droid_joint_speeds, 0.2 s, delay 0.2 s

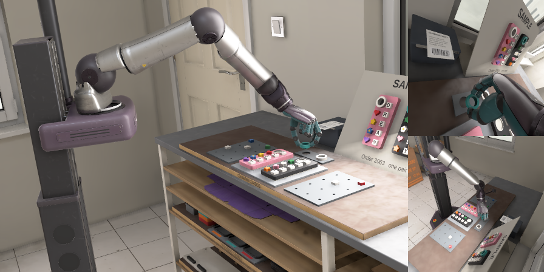R joints 17 72 43 79 74 -46 -81, 693 55 65, 0 0 -100, 92 -39 0, 29, tips 15 24 125, 24 68 126, 7 68 126, -10 42 56, -22 41 51. Torso joints 831. Base. Camera 145 -1604 639, 12 95 -29, 98 -16 -10

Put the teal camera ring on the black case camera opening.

[0.40, -0.15, -0.09, 0.40, -0.29, 0.22, 0.17, 0.85, 0.000, 0.000, 0.000, 0.000, 0.000, 0.000, 0.000, 0.000, 0.000, 0.000, 0.000, 0.000, 0.000, 0.000, 0.000, -0.001, 0.000, 0.000, 0.00]
